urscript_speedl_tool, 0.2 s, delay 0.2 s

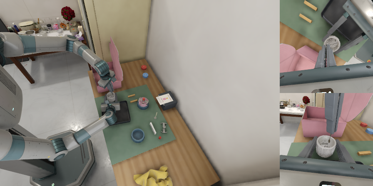R -170 936 668, -13 34 93, 99 -1 14, 65. L -163 886 681, 13 99 8, -48 13 -87, 4. Base. Camera 989, 5 80 60, 100 -6 0

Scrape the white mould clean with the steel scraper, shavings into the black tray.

speedl(in_tool([-0.001, 0.002, 0.001, 0.00, 0.00, 0.00]), a=5) # right
rq_move(144) # right
speedl(in_tool([0.014, -0.027, -0.112, -0.02, -0.03, -0.18]), a=5) # left
rq_move(255) # left
set_base([0.000, 0.000, 0.00])
